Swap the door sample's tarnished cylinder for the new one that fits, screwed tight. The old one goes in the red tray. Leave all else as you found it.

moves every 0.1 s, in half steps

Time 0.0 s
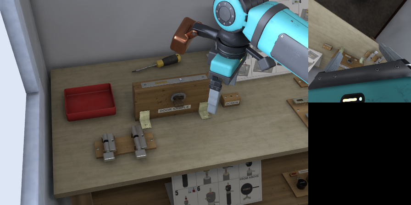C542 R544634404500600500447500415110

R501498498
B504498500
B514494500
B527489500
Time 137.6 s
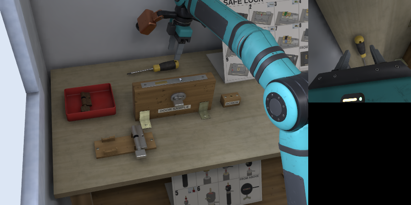C542 R525682518484598495527499404060

R499494496502500501500
hold
hold
R501496498
hold
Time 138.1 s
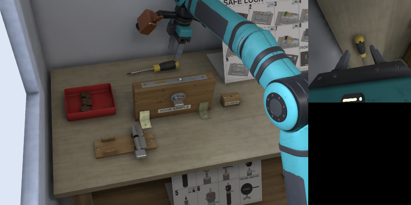C542 R525682518483598495527500404060

hold
R499500496499500502500
R494516494497502514500
R486534491493504525500
R484548490490504533500
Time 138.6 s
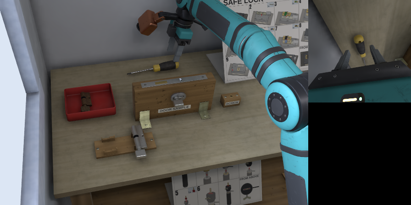C542 R524685517477597494526500403060

R484550492491504531500
R486546493494502523500
R487540493497500514500
R491526495500500506500
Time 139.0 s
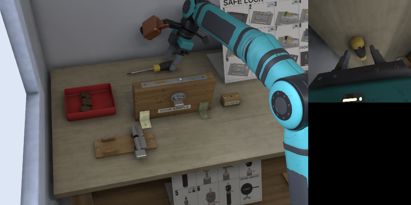C542 R521694516462592490524499403060

hold
hold
hold
R503496497500500500495
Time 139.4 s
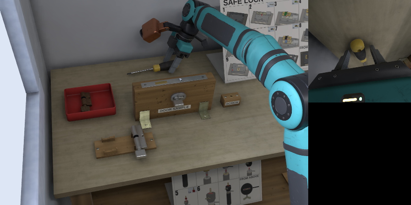C542 R521695516461592490524500403060

hold
R501496498500500500495
hold
R501498498500500500495
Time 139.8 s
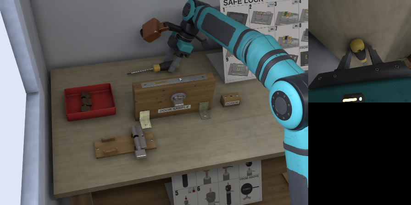C542 R521695516461592490524500403050

hold
R501496496500500500495
hold
R499496497502500501495
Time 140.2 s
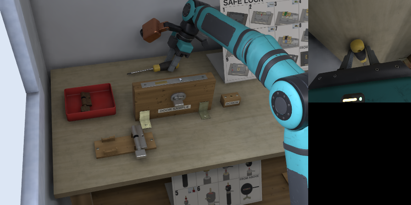C542 R521695516461592490524499403040

hold
R501496498500500500495
hold
hold
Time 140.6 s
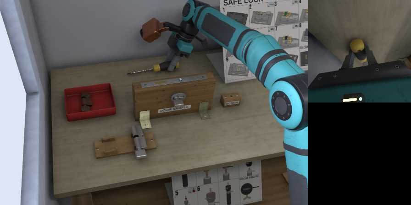C542 R521695516461592490524500403034

hold
R501486498501500503495
R501474498503500499500
R499452497505500487500
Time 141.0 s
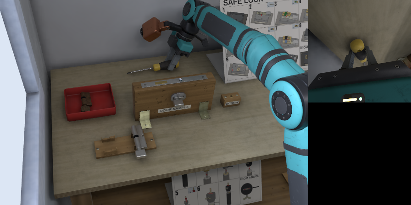C542 R521694516461591490524500403034

R495434496509500469500
R491416495513500452500
R489406494515500440500
R487404493517500434500
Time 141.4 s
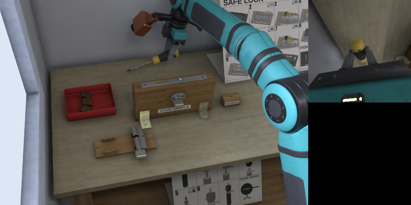C542 R520681516485599497525500403034

R487410495518500432500
R487418495516500431500
R487426495516502431500
R487436493517502430500
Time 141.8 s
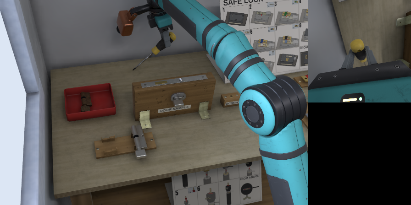C542 R518667515526596507525500403034

R487444493519500430500
R492454493519500430500
R494462494518500432500
R493472495515500433500
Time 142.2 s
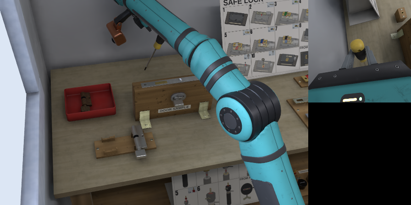C542 R516658515563576517524501403034

R491480495513500439500
R489494496511500453500
R487504493508500473500
R487508493499500502500
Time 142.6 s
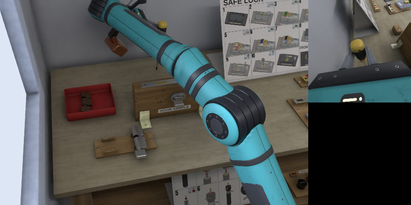C542 R514657514583552521525500403034

R487508493495500526500
R489506494489500543500
R491508495488500547500
R492508497488500547500
